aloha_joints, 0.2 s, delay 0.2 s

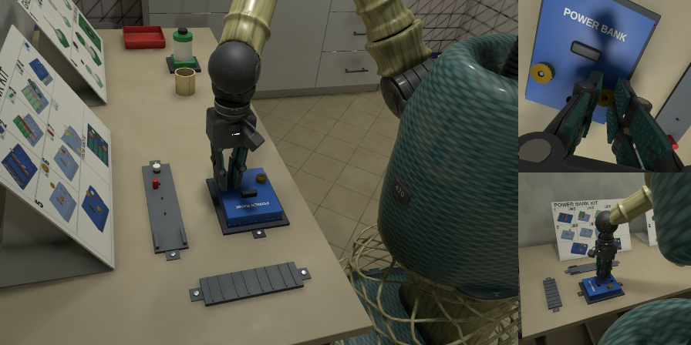R joints 151 24 36 125 -46 -52 144, 558 -85 58, 0 0 -100, 100 8 0, 17. Torso joints 401. Camera 743 566 609, -28 -73 -62, -95 29 9
[2.644, 0.412, 0.636, 2.188, -0.798, -0.911, 2.508, 0.15, 0.401]

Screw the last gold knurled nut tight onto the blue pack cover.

[2.641, 0.410, 0.633, 2.190, -0.801, -0.905, 2.511, 0.28, 0.401]
